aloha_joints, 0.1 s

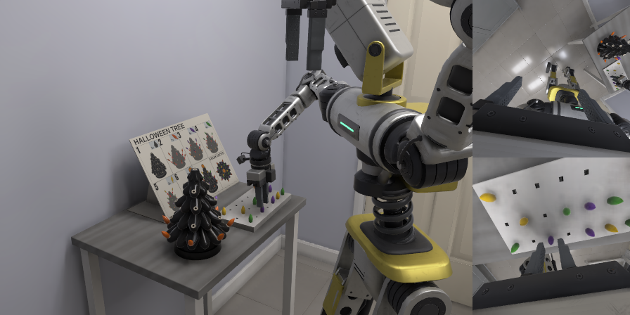R joints 78 101 -115 127 -108 61 -112, 216 -391 59, -6 5 -100, -62 -78 0, 26. L joints -8 146 56 89 -28 113 -133, 280 195 591, 0 0 -100, 0 -100 0, 110. Torso joints 464. Base. Camera 480 864 669, -13 -93 -34, -99 14 0
[-0.144, 2.542, 0.973, 1.550, -0.491, 1.979, -2.322, 1.00, 1.365, 1.760, -2.013, 2.224, -1.882, 1.070, -1.951, 0.24, 0.464, 0.000, 0.000, 0.000]

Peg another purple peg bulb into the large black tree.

[-0.143, 2.541, 0.973, 1.551, -0.491, 1.979, -2.322, 1.00, 1.334, 1.716, -2.048, 2.185, -1.913, 1.005, -1.928, 0.24, 0.464, 0.000, 0.000, 0.000]
